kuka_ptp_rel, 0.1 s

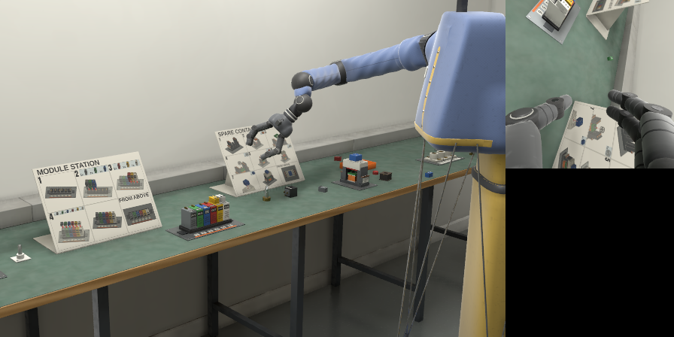R joints 67 50 -79 121 -60 -54 162, 797 -183 230, 69 8 -72, 68 -39 62, 61, tips 0 -43 177, 15 41 178, -15 41 178. Torso joints 884. Base. Camera 690 2529 853, 5 -97 -25, -100 -5 1

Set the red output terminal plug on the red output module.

PTP_REL {A1 0.28, A2 1.84, A3 -0.41, A4 1.29, A5 -1.09, A6 -0.03, A7 -0.34}
GRIP(60.9)
